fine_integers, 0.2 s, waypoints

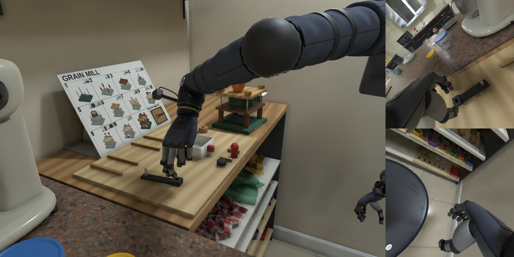R 96 -290 488, -37 0 -93, 93 0 -37, 60, tips 15 9 125, 21 84 126, 4 85 125, -12 85 122, -28 87 109. L 361 577 961, 0 0 -100, 48 -88 0, 38, tips 15 -20 124, 23 -73 125, 6 -73 125, -10 -40 66, -21 -39 60. Camera -155 956 1308, 71 -61 -35, -65 -76 -1
9589,-29013,48781,-20139,-20107,3865,6033,1505,924,12451,2097,8438,12565,406,8474,12541,-1244,8489,12169,-2753,8668,10941,36082,57667,96087,30410,7815,8,3751,1510,-2044,12391,2340,-7319,12535,649,-7271,12486,-986,-4017,6627,-2092,-3923,5954

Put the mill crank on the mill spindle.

9590,-29055,48709,-20070,-20185,3867,6013,1515,898,12452,2097,8372,12559,404,8418,12538,-1247,8536,12170,-2747,8655,10943,36108,57779,95073,30425,7888,-14,3701,1521,-2012,12396,2338,-7337,12537,648,-7280,12485,-990,-4018,6671,-2066,-3925,5955
